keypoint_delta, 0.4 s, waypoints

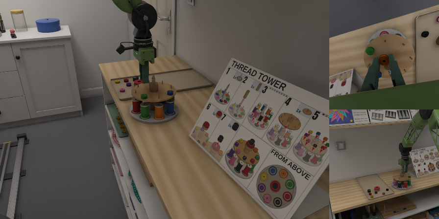R -77 409 961, 0 100 0, -35 0 94, 24. Base. Camera 1369, 0 48 88, 100 0 0

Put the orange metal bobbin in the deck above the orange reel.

R550507455493500522509500478 B500500500
